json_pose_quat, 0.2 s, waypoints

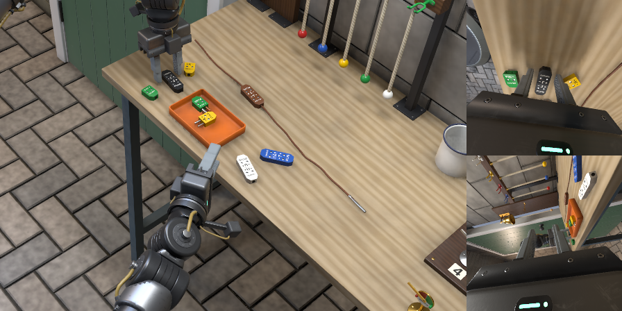R 571 338 120, 26 97 0, 0 0 -100, 34. L 450 675 19, 8 -11 -99, 79 62 0, 42. Camera 580 -579 1163, 2 66 -75, 100 5 7
{"right": {"position": [0.571, 0.338, 0.120], "rotation": [0.701, -0.701, 0.094, -0.091], "gripper": 0.034}, "left": {"position": [0.450, 0.675, 0.019], "rotation": [0.062, 0.436, 0.897, -0.030], "gripper": 0.042}}

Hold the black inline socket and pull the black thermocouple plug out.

{"right": {"position": [0.571, 0.338, 0.119], "rotation": [0.701, -0.702, 0.092, -0.091]}, "left": {"position": [0.450, 0.674, 0.019], "rotation": [0.059, 0.430, 0.900, -0.028]}}
